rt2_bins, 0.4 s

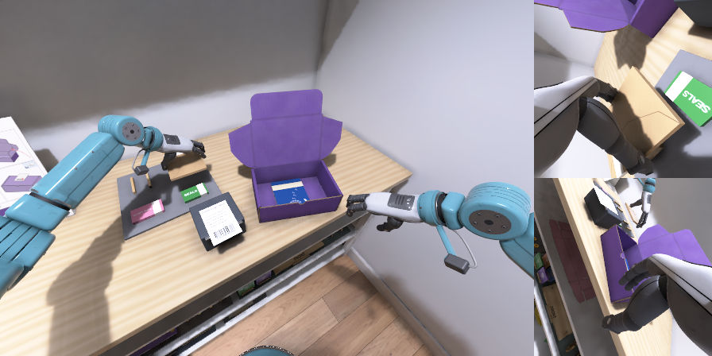R 431 -246 903, 27 0 -96, 52 84 14, 60, tips 15 9 125, 21 84 126, 4 84 126. L 663 273 892, 33 19 -92, -52 85 -1, 96, tips 15 18 120, 21 -109 122, 4 -106 126. Base. Head 0 46. Camera 164 0 1326, 70 0 -72, 0 -100 0

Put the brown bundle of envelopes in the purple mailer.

0 128 128 128 128 128 128 96 128 128 128 128 128 128 128 128 128 70 82 149 128 129 114 2 128 129 128 128 129 128 128 128 128 128 128 128 128 128
